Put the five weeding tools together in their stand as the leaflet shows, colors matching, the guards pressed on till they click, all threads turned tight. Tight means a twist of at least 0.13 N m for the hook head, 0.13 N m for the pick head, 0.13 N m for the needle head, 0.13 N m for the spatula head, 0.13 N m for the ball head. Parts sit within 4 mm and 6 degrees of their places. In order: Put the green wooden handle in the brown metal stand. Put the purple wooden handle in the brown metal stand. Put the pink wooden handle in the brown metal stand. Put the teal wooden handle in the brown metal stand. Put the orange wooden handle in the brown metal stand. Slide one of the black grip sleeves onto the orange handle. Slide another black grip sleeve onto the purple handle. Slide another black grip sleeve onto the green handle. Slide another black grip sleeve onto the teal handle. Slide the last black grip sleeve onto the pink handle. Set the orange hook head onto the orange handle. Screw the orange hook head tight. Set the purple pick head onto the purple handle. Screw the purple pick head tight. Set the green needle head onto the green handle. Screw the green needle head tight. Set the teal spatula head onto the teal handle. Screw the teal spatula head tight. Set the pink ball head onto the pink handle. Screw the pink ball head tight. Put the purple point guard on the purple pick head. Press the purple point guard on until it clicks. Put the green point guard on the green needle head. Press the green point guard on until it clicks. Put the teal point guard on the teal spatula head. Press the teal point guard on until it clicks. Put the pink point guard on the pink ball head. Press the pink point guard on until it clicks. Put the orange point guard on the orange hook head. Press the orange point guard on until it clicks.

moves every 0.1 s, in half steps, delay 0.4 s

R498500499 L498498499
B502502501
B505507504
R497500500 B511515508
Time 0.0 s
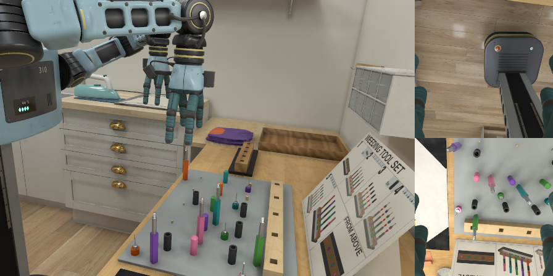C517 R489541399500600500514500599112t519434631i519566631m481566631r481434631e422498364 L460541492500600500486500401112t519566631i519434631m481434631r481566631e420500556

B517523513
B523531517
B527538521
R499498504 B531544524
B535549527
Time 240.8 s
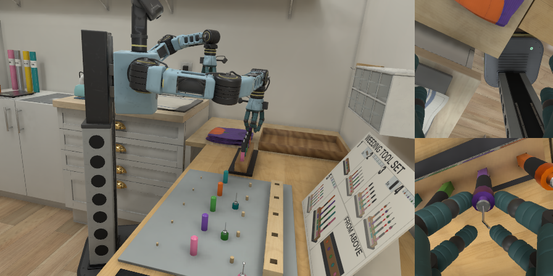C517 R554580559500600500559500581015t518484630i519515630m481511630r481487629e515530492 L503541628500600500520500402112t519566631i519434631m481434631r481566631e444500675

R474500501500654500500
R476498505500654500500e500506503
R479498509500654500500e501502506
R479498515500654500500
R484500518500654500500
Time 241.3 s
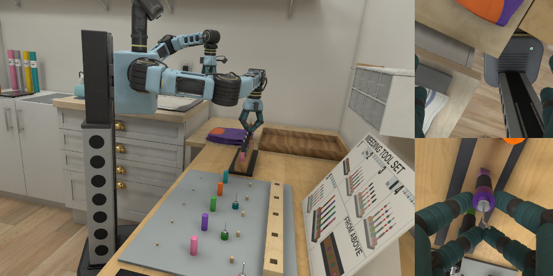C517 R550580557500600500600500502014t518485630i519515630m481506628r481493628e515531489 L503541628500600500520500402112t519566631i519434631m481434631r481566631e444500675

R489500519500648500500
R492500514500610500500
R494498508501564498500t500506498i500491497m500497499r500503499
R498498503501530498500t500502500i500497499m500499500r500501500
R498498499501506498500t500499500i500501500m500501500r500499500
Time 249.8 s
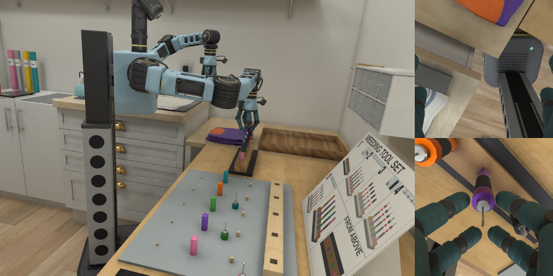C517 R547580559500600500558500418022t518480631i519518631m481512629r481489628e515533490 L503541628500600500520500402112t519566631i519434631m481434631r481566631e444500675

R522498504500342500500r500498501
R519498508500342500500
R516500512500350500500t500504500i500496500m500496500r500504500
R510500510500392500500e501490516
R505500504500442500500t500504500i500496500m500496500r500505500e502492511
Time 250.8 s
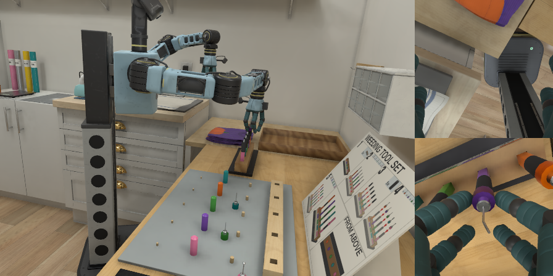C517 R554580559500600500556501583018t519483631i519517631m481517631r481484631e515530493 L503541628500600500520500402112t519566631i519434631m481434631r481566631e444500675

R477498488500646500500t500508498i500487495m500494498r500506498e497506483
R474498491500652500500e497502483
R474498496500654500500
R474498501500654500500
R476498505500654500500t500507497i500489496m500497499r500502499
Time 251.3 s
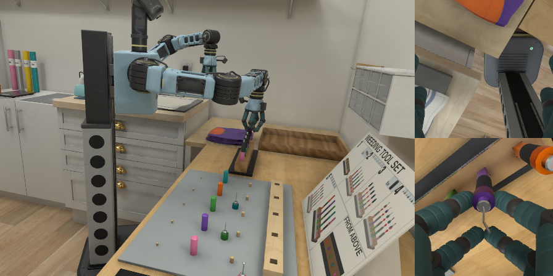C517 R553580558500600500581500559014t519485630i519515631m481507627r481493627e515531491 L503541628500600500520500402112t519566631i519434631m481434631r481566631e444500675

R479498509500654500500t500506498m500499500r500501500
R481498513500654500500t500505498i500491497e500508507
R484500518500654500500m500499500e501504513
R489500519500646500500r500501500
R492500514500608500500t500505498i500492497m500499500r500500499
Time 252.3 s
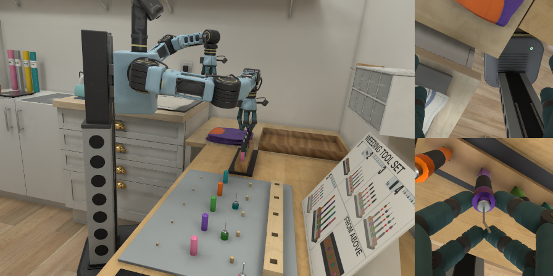C517 R546580560499600500519500402014t519485631i519515631m481507628r481493628e515533491 L503541628500600500520500402112t519566631i519434631m481434631r481566631e444500675

R505500479500376500500
R509500477500358500500t500498500i500502500m500507501r500493501e499492487
R514498481500352500500m500507502r500493502e500490493
R516498484500350500500m500507502r500493502e501486496
R518498488500348500500
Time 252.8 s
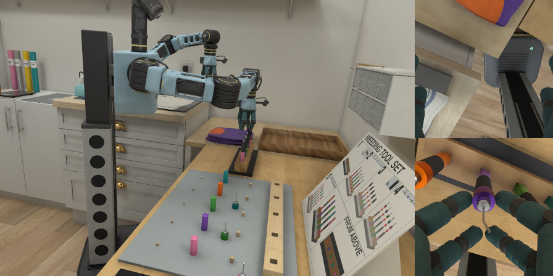C517 R546580560500600500521500402021t519482631i519518631m481510629r481490629e515533491 L503541628500600500520500402112t519566631i519434631m481434631r481566631e444500675

R520498492500348500500
R521498498500348500500m500502500r500498500
R522500501500348500500
R520500507500348500500e504492522
R517500510500356500500e504488522
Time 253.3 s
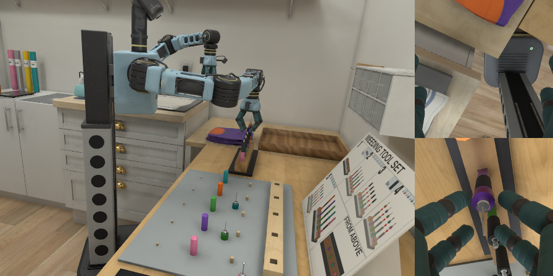C517 R549580557500600500593500463025t519479631i519520631m481519631r481481631e515532489 L503541628500600500520500402112t519566631i519434631m481434631r481566631e444500675

R511498508500394500500e503490520
R506498505500438500500
hold
hold
hold
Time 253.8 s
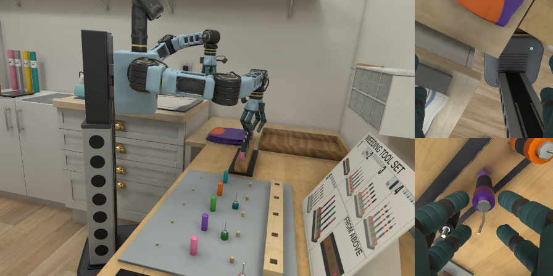C517 R553580558500600500580501560025t519479631i519520631m481521631r481480631e515530491 L503541628500600500520500402112t519566631i519434631m481434631r481566631e444500675

hold
R498500499501492498500t500505500i500495500m500496500r500505500
R498500499501486498500
R498500499500486500500t500505500i500495500m500496500
R498498499500490500500t500505500i500495500m500496500r500505500
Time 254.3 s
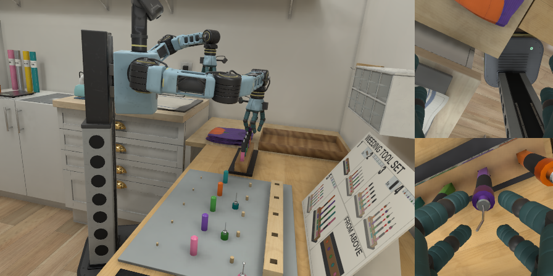C517 R554580558500600499561501579025t519479631i519520631m481521631r481480631e515530493 L503541628500600500520500402112t519566631i519434631m481434631r481566631e444500675

Rt499500500i500499500m500496500
R498498499500506500500t500501500i500498499m500498500r500501500
R492500494500548500500t500510496i500484494m500488495r500512495
R487500488500596500500t500518492i500473487m500477489r500523488
R481500486500634500500t500520490i500470484m500476486r500525486e497506480
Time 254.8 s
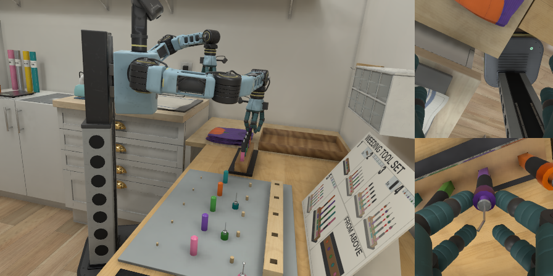C517 R554580559500600500555500583016t519485631i519517632m481515631r481486631e515530493 L503541628500600500520500402112t519566631i519434631m481434631r481566631e444500675

R478498486500644500500t500517492i500473486m500485491r500515491e497504480
R481498492500612500500t500515493i500475487m500487492r500513492
Rt500514494i500476488m500488494r500512493
Ri500477489m500489494r500511494
hold
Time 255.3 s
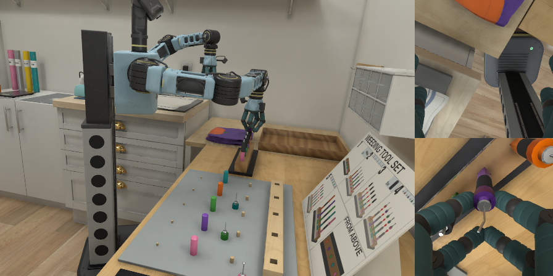C517 R553580557500600500588500548012t518486630i519515631m481506627r481495627e515531491 L503541628500600500520500402112t519566631i519434631m481434631r481566631e444500675

hold
hold
R494498498500538500500
R486498499500578500500
R482498502500610500500t501513494i499478489
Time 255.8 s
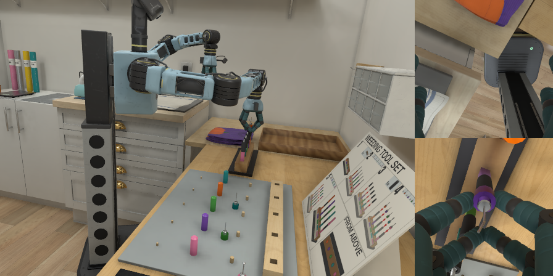C517 R551580557500600500599500512012t518486630i519515631m481506627r481495627e515531489 L503541628500600500520500402112t519566631i519434631m481434631r481566631e444500675

R480498503501622498500i499478489r500510494
R481498506501626498500i499478489e500504500
R483498510500626500500t500515494i499477489r500511494e501500506
R485498511500620500500t500516493i499477488m500488493r500513493
R489498512500608500500i499476488m500487493
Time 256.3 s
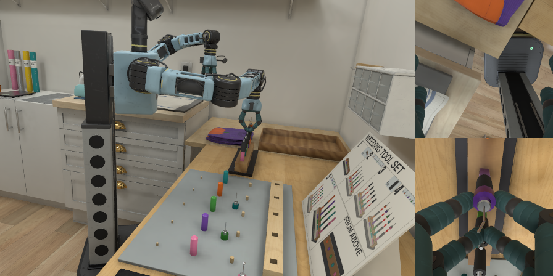C517 R549580557500600500596500474013t518486630i519515631m481506627r481495627e515532489 L503541628500600500520500402112t519566631i519434631m481434631r481566631e444500675

R490498510500588500500i499476488
R494498508500566500500i499476488r500514493
R495498504500542500500
Ri499475488
Ri499476488
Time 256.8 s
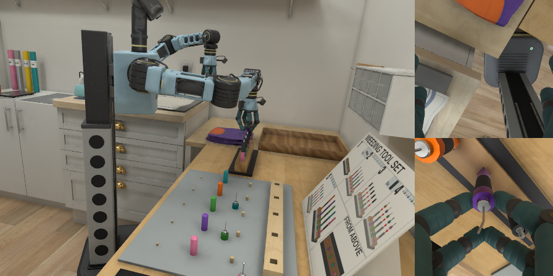C517 R546580559500600500549500413013t518486630i519514631m481506627r481495627e515532489 L503541628500600500520500402112t519566631i519434631m481434631r481566631e444500675

Ri499476488
Ri498476488r500513493
Ri498476488
Rt501512495i499481492m500491495r500510495
Rt500504499i499494498m500497499r500503499
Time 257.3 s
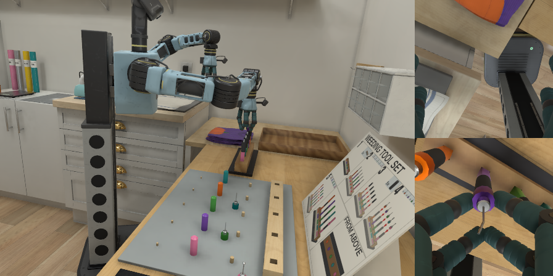C517 R546580560500600500527500404013t517486630i519515631m481506627r481495628e515533491 L503541628500600500520500402112t519566631i519434631m481434631r481566631e444500675

R498496499t500499500i500501500m500501500r500499500
Rt500497500i500503500m500503500r500497500
Rt500495500i500505500m500504500r500495500
Rt501492500i500507500m500511502r500488502
Rt501495500m500512502r500487502
Ri500503499m500510502r500489502
Rt501500500m500506501
Rm500504501r500496501
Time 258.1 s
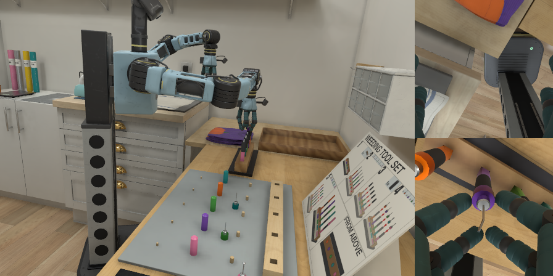C517 R546580560500600500526500404022t517481631i519519632m481510628r481491628e515533491 L503541628500600500520500402112t519566631i519434631m481434631r481566631e444500675

hold
R498494499
R498466499
R496432495
R494398478501504498500
R488384455500508500500e496438465 Le504500498
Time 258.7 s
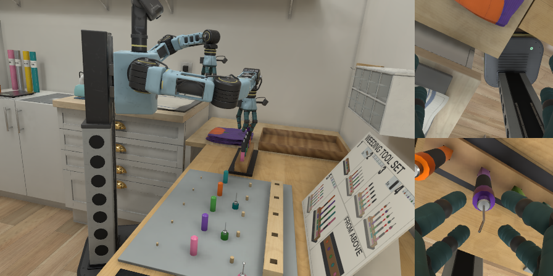C517 R546580560500600500526500404030t519477631i519523631m481522630r481478631e515533491 L503541628500600500520500402112t519566631i519434631m481434631r481566631e444500675

R479408413500514500500e485444422
R470446377500518500500e470462387
R463484350500522503500
R459506338500526503500
R458516336500526503500
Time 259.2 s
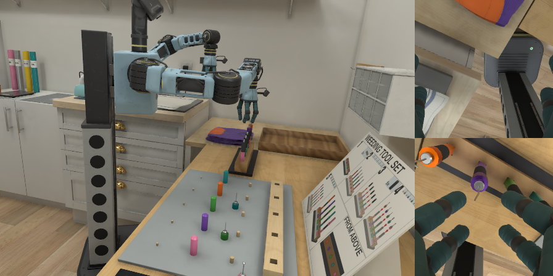C517 R545567558500600500525500403030t519477631i519523631m481523631r481477631e515528489 L503541628500600500520500402112t519566631i519434631m481434631r481566631e444500675

R458522336499526502500
R459526338498526503500
R459530338498526503500
R459532338498526503500
R458534339499526502500
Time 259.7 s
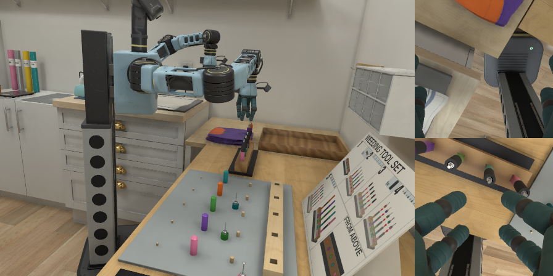C517 R540562531501600501511501401030t519477631i519523631m481523631r481477631e506524464 L503541628500600500520500402112t519566631i519434631m481434631r481566631e444500675

R458536339497526500500
R460538340497526500500
R460540340497526500500
R461540341499526502500
R461542341499526502500
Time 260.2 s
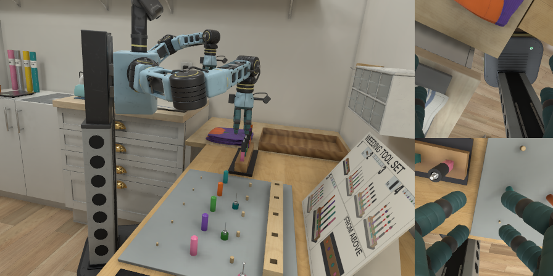C517 R532567500500600501494501400030t519477631i519523631m481523631r481477631e484526441 L503541628500600500520500402112t519566631i519434631m481434631r481566631e444500675

R460544343499526502500e395484486
R460546343497524500500e409490493
R462548344498524499500e422492498
R464550345498524499500
R464552345498524499500
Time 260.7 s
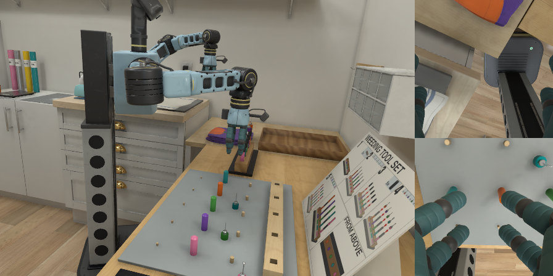C517 R525575469500600501476501403030t519477631i519523631m481523631r481477631e458523431 L503541628500600500520500402112t519566631i519434631m481434631r481566631e444500675

R462554347497524500500
R463552353497524500500
R468548371497522500500
R474540392498518499500
R482528426496512499500
